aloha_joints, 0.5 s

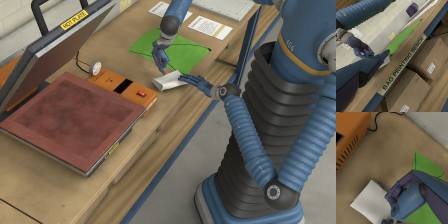R joints 51 63 -64 127 -116 97 -54, 511 -278 911, -19 44 -87, 35 -80 -48, 0, tips 22 47 90, 16 42 142, 7 34 80, -9 31 71. L joints 36 29 -82 129 12 -51 34, 370 -162 824, 15 -32 -94, -41 84 -35, 31, tips 62 -120 84, 27 -161 111, 4 -172 117, -18 -163 112. Torso joints 457. Camera 1073 1243 2157, -27 -68 -68, -95 28 11
[0.629, 0.514, -1.428, 2.255, 0.203, -0.887, 0.596, 0.27, 0.062, -0.120, 0.084, 0.027, -0.161, 0.111, 0.004, -0.172, 0.117, -0.018, -0.163, 0.112, 0.894, 1.095, -1.125, 2.216, -2.028, 1.688, -0.950, 0.00, 0.022, 0.047, 0.090, 0.016, 0.042, 0.142, 0.007, 0.034, 0.080, -0.009, 0.031, 0.071, 0.457]

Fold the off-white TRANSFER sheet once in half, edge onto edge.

[0.630, 0.514, -1.427, 2.256, 0.205, -0.889, 0.596, 0.27, 0.062, -0.121, 0.084, 0.027, -0.161, 0.111, 0.005, -0.172, 0.118, -0.018, -0.162, 0.112, 0.891, 1.083, -1.168, 2.206, -2.072, 1.674, -0.935, 0.00, 0.022, 0.048, 0.091, 0.016, 0.042, 0.142, 0.007, 0.034, 0.080, -0.009, 0.031, 0.070, 0.456]
